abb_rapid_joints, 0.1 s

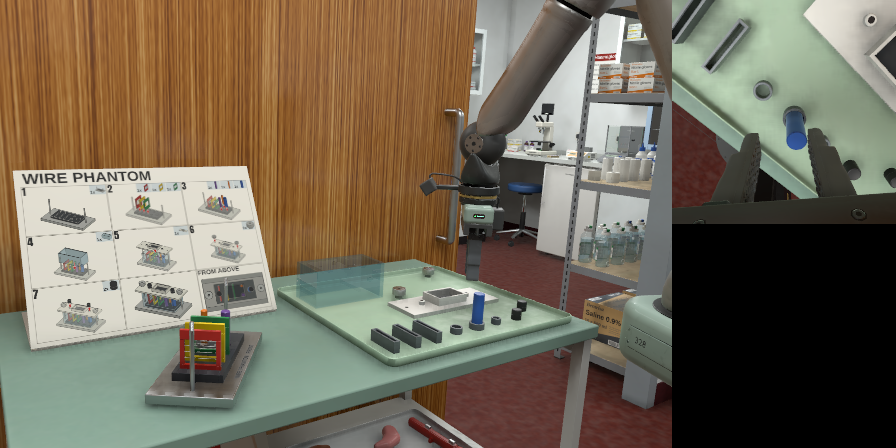R joints 46 18 -2 132 2 30 -28, 288 -272 974, 0 0 -100, -37 -93 0, 36. Torso joints 590. Base. Camera 739 643 1242, -21 -96 -19, -98 21 4
MoveAbsJ [45.8,18.1,-2.2,131.7,1.8,30.4,-27.6], vmax, fine, tool0;
g_MoveTo 35.7;
Set_torso [589.5];
Set_base [0.0,0.0,0.0];

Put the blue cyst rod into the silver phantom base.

MoveAbsJ [47.7,19.0,-2.5,133.6,1.9,27.6,-29.8], vmax, fine, tool0;
